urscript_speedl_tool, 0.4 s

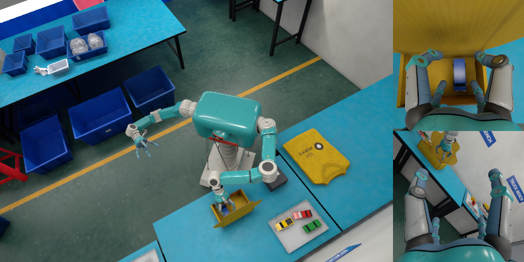R -468 1318 694, 63 7 -78, -77 -9 -63, 126, tips 0 -73 123, 72 0 123, 0 72 123, -72 0 123. L 10 1407 341, 27 77 -58, -42 -45 -79, 77, tips 0 45 123, 45 0 123, 0 -45 123, -45 0 123. Base. Camera 1522, -10 84 53, 99 12 0

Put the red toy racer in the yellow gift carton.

speedl(in_tool([0.000, 0.000, 0.000, 0.00, 0.00, 0.00]), a=5) # right
rq_move(0) # right
set_thumb([0.000, 0.000, 0.000]) # right
set_index([0.000, 0.000, 0.000]) # right
set_middle([0.000, 0.000, 0.000]) # right
set_ring([0.000, 0.000, 0.000]) # right
speedl(in_tool([0.080, -0.063, -0.059, -0.42, -0.41, 0.69]), a=5) # left
rq_move(99) # left
set_thumb([0.000, 0.000, 0.000]) # left
set_index([0.000, 0.000, 0.000]) # left
set_middle([0.000, 0.000, 0.000]) # left
set_ring([0.000, 0.000, 0.000]) # left
set_base([0.000, 0.000, 0.000])
